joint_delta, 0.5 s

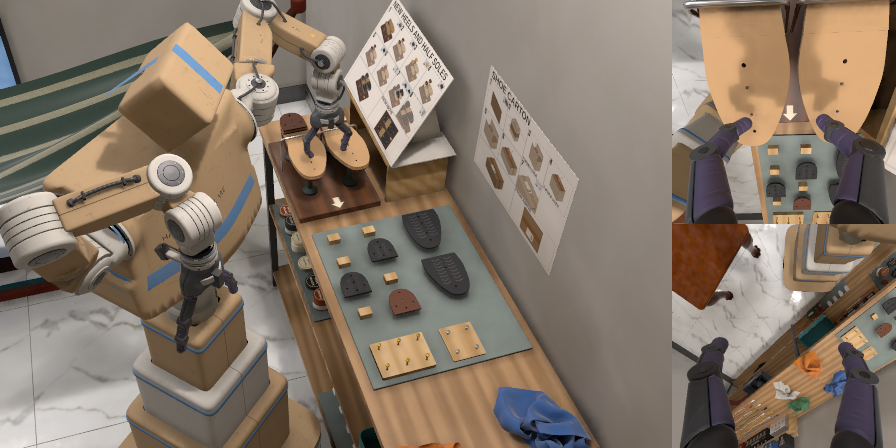R joints 160 30 -118 115 -77 58 77, 279 -238 500, 0 0 -100, 0 100 0, 126, tips 0 -74 146, 0 74 147. L joints 77 130 -100 123 -68 -5 -49, 37 571 178, 0 1 -100, 65 76 1, 76, tips 0 46 146, 0 -46 146. Torso joints 594. Base. Camera 897 -883 1619, -35 61 -72, 86 51 1

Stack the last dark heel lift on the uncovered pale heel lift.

R498502501503502498504500t500500500i500500500 L464265563560469454788501t500500500i500500500 T501 B500500500
